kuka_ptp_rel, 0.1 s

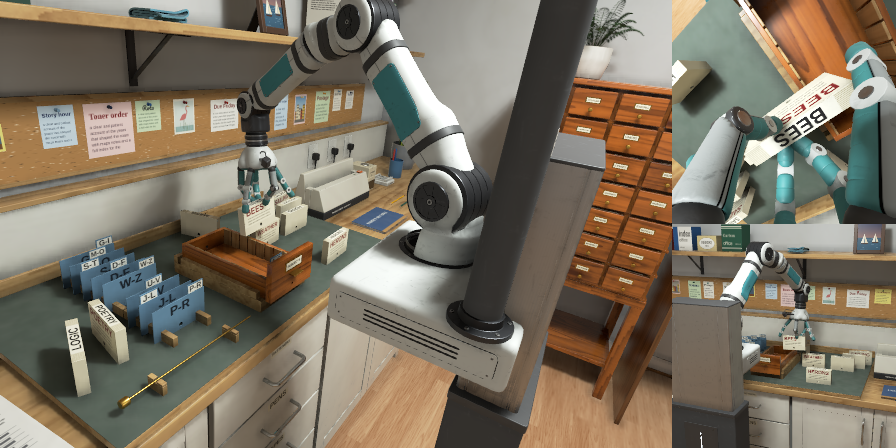R joints 14 36 89 0 64 -13, 598 -135 999, -15 3 -99, 99 -1 -15, 15, tips 0 -16 145, 90 -29 145, 8 13 145, -7 14 144, -97 -31 142. Torso joints 722. Base. Camera -109 713 1410, 44 -81 -39, -85 -51 10

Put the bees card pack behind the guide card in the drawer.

PTP_REL {A1 -1.32, A2 -2.61, A3 4.49, A4 -0.49, A5 -0.77, A6 1.72}
GRIP(0.3)
SET_ring({ring_x -1.9, ring_y -0.2, ring_z 0.1})
